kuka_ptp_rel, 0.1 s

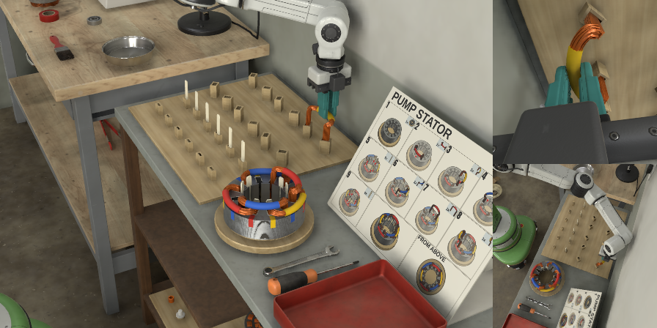R joints -11 71 90 52 -75 -78 54, 900 -206 97, 0 0 -100, -99 11 0, 14. Torso joints 535. Base. Camera -132 -1470 1007, 44 71 -55, 84 -54 -1

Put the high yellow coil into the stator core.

PTP_REL {A1 -0.23, A2 0.39, A3 -0.19, A4 0.62, A5 -0.10, A6 -0.53, A7 -0.28}
GRIP(0.0)
